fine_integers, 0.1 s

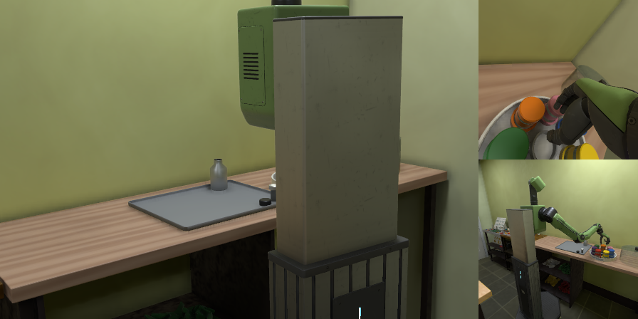R 611 -478 135, -1 0 -100, 58 -81 0, 42, tips 15 18 125, 24 75 126, 6 75 125, -10 40 66. Base. Camera -904 696 496, 84 -50 -21, -52 -85 -3
61120,-47762,13530,-29894,-9610,127,4204,1483,1828,12471,2352,7540,12564,628,7523,12537,-960,4029,6576,0,0,0

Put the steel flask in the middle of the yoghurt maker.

63276,-42900,14021,-29055,-11921,101,4189,1495,1800,12472,2356,7521,12566,621,7513,12531,-959,4033,6544,-2,0,1
